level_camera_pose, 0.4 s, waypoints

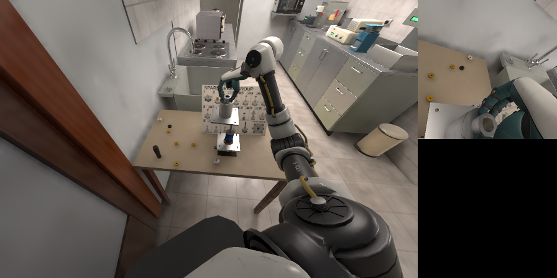R 87 329 538, -2 100 2, -81 -3 59, 24, tips 16 27 124, 25 65 125, 6 67 125, -11 42 56, -22 42 51. Base. Head -29 46. Camera 672, 1 75 67, 100 -2 0
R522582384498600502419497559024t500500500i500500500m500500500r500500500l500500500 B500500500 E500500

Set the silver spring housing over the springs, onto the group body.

R531585379497600501415497553009t503527491i498488496m499486494l501499501
